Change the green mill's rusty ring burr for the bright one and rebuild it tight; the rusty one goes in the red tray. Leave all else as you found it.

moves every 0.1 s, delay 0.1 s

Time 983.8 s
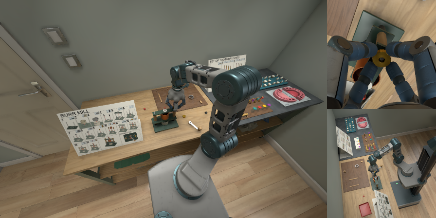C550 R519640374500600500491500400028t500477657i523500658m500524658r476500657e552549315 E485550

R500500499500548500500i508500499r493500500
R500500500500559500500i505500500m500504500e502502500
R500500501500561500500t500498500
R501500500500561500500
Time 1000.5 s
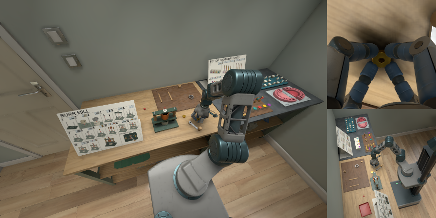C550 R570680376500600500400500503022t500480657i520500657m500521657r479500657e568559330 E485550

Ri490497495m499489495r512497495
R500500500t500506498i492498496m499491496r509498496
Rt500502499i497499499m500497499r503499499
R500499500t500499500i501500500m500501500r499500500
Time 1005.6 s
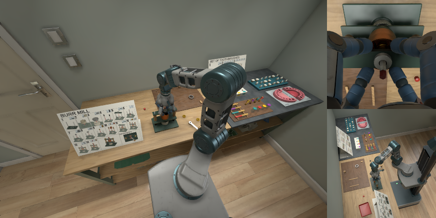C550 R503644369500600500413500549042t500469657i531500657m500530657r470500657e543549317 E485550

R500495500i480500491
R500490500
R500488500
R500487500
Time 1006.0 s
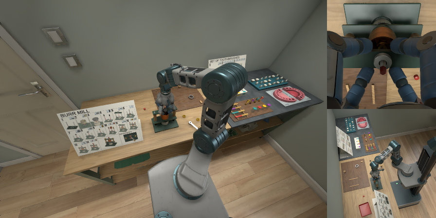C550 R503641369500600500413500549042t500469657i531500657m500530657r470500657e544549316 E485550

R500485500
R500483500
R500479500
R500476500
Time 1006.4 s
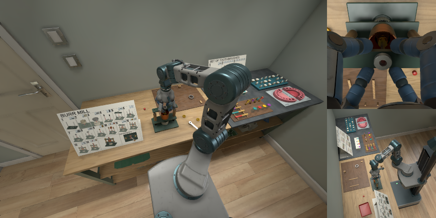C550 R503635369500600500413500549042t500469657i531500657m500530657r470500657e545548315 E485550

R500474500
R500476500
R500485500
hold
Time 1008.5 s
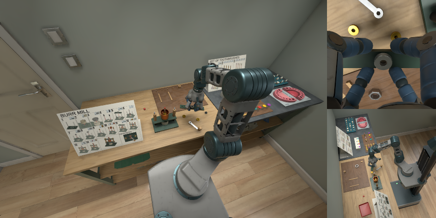C550 R553649379500600500440500580042t500469657i531500657m500530657r470500657e560550316 E485550

R509549502501510500500
R506547501501509500500i480499491m499479491r522499490
R502540500501507500500i480499491m499479491r522499490
R499532500501504500500i480499491m499479491r522499490
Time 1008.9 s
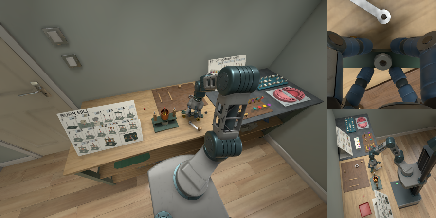C550 R557670380500600499452500588042t500469657i531500657m500530657r470500657e560554327 E485550

R499522500i480499491m499479491r522499490
R499513500i480499491m499479491r522499490
R499506500i480499491m499479491r522499490
Ri480499491m499479491r522499490
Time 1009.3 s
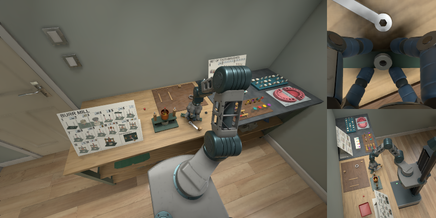C550 R557678380500600500454500589042t500469657i531500657m500530657r470500657e560558334 E485550

Ri480499491m499479491r522499490
Ri480498491m499479491r522498490
Rt500510496i484499493m499484493r517499493
Rt500503499i495500498m500495498r506500498
R500499500t500499500i501500500m500501500r499500500
Rt500497500i503500500m500503500r497500500
R500498500t500495500i504500500m500505500r495500500
R500490500t500482500i517500500m500518500r482500500
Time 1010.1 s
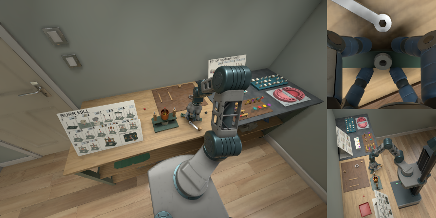C550 R556678380500600500453500589048t500466657i534500657m500533657r467500657e560558334 E485550

R500481500t500474500i527500500m500527500r472500499
R500471499500497500500t500481500i520500500m500520500r480500500
R498464500500494500500t500492500
R494457499499491500500m500503500r498500500
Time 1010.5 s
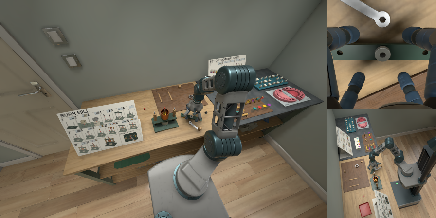C550 R556669380500600501451499587095t500442657i557500657m500557657r443500657e560553326 E485550

R489454498499490500500
R481454496499489500500
R474457494500488500500
R466464493500488499500
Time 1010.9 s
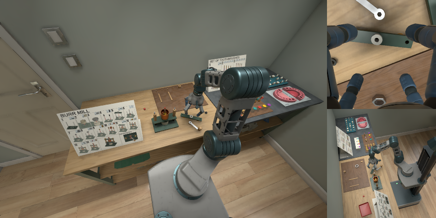C550 R550650379500600501439499579097t500442657i558500657m500558657r442500657e558549315 E485550

R459471491499489499500e493497489
R454480490499489500500
R452487489499488501500
R450493490499488500500
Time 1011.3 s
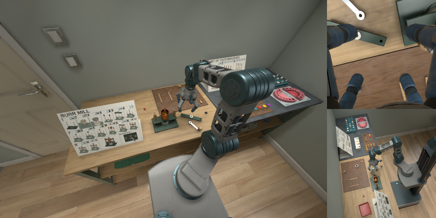C550 R536639376500600501428500570097t500442657i558500657m500558657r442500657e556548311 E485550

R449497490499489500500
R451499489500489500500
R454500490500489501500
R461500492500491501500
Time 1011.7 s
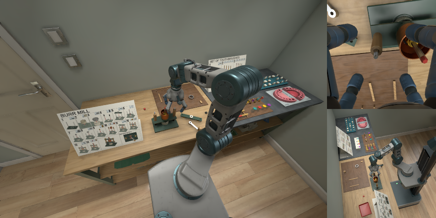C550 R512637371501600500416500555097t500442657i558500657m500558657r442500657e548548314 E485550

R471500494500494500500
R485500496500497500500
hold
hold
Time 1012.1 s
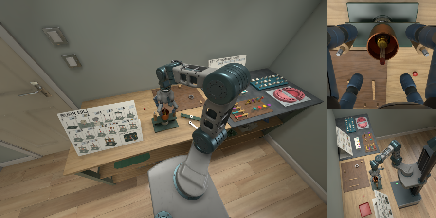C550 R502637368501600500412500548097t500442657i558500657m500558657r442500657e544548315 E485550

hold
R501509501t500506500i494500500m500494500r506500500
R501517501t500512500i488500500m500488500r512500500
R501522501t500501500i498500500m500498500r502500500
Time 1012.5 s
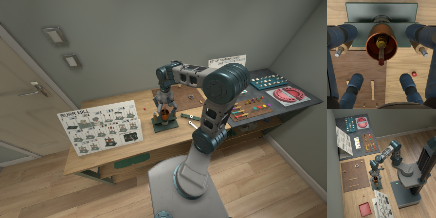C550 R502640369500600500412500548091t500446657i555500657m500555657r445500657e544548316 E485550

R500522500t500504499i493500499m500493499r507500499
R500519500t500505500i495500500m500495500r505500500
R500515500t500505500i495500500m500495500r505500500
R501508500t500500501i500500501m500499500r500500501
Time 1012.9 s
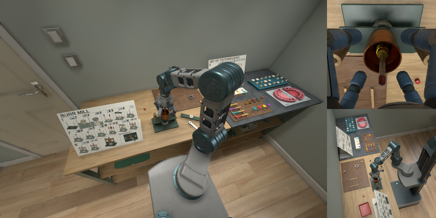C550 R502648369500600500412500548078t500451657i548500657m500548657r452500657e542549319 E485550

Rt500503499i494500499m500494499r506500499
R500500500t500500501i500500501m500500501r501500500
Rt500503499i495500499m500495499r505500499
Rt500500501i501500500m500501500r498500500
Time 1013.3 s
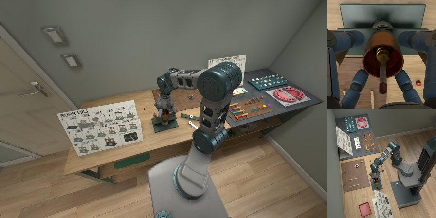C550 R502650369500600500412500548070t500455657i544500657m500544657r457500657e541549319 E485550

Ri501500500m500501500
Rt500504501i496500501m500496501r504500501
Rt500505500i496500501m500496501r504500501
Rt500506499i495500500m500495500r504500500
Rt500506500i494500500m500495500r505500500
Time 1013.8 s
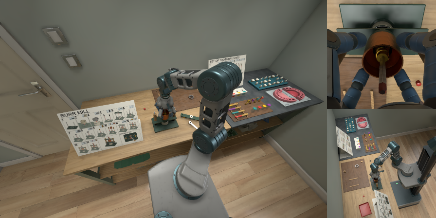C550 R502650369500600500412500548063t500459658i541500658m500541658r459500658e541549319 E485550

Rt500505500i494500500m500495500r505500500
Rt500505500i499500500m500495500r505500500
Rt500500499m500500499r505500500
Rt500503499i495500499m500496499r503500499
Rt500506498i489500497m500491497r507500498
Rt500509497i485500495m500486496r511500496
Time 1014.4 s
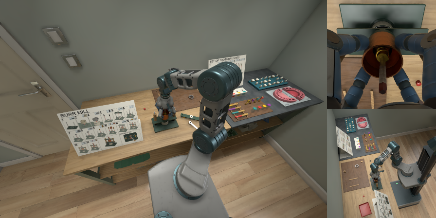C550 R502650369500600500412500548055t500464657i538500658m500538657r464500658e541549319 E485550

Rt500509497i485500495m500486495r512500495
Rm500486496r512500496
Rt500508498
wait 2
R500486500
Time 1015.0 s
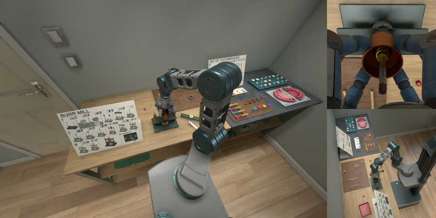C550 R502650369500600500412500548054t500464657i537500658m500537657r464500657e541549319 E485550

R500473500
R500466500
R500465500
R500464500
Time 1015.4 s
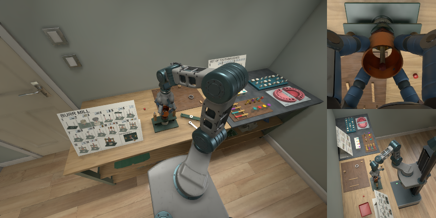C550 R502637369500600501412500548054t500464657i537500658m500537657r464500657e544548315 E485550

R500463500
R498463502
R495466506
R483480519
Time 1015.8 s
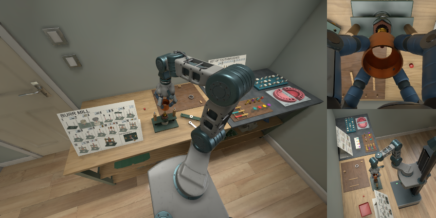C550 R502621370500600500412500548054t500464657i537500658m500537657r464500657e545548313 E485550

R471495533
R464509540
R465516540e466514539
R469524536
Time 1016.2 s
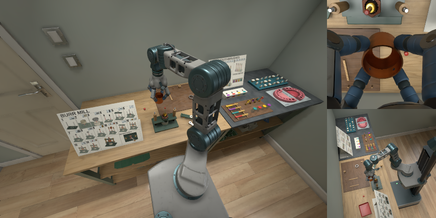C550 R490622382500600499412501548054t500464657i537500658m500537657r464500657e535550323 E485550

R472532533
R475540528
R479546522
R485549517501500501500
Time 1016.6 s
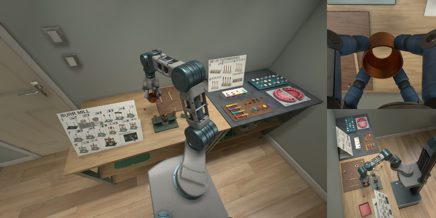C550 R479636395501600499412501548054t500464657i537500658m500537657r464500657e522557338 E485550

R489552513m501486496
R493553508m501486496
R496553504m501486496
R498546502m501486496
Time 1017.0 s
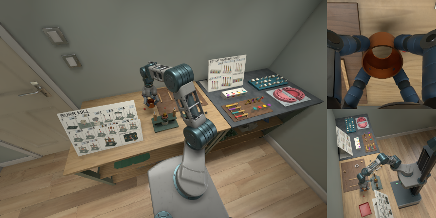C550 R474661401500600499412501548054t500464657i537500658m500537657r464500657e513566348 E485550

R499538501m501486496
R500526500m502486496
R501516499m502486496
R501507499m502486496
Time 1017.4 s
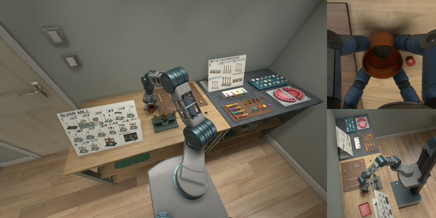C550 R474673401500600500412500548054t500464657i537500658m500537658r464500657e511571351 E485550

Rm502486496
Rm502486496
Rm502486496
Rt500506498i489500497m501490497r509500497
Rt500502499i496500499m500496499r503500499
R500499500t500499500i501500500m500501500r499500500
Rt500497500i503500500m500503500r497500500
R500498500t500495500i505500500m500505500r495500500
R500490500t500485500i514500499m500514499r486500500e504499497
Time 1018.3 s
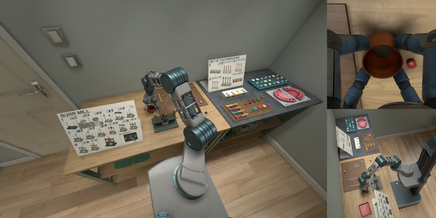C550 R474673401500600500412500548059t500462657i540500658m500540658r462500657e511571351 E485550

R500481500t500488500i511500499m500511499r488500500
R501473500t500493500i507500500m500507500
R500467499
R502460497
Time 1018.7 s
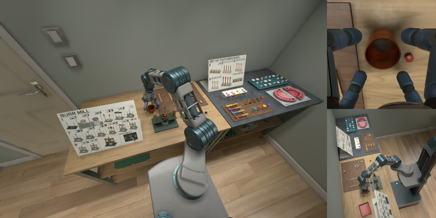C550 R474664401500600500412500548083t500449657i551500657m500551657r450500657e514567348 E485550

R505453494
R509452490
R513454485
R519460479
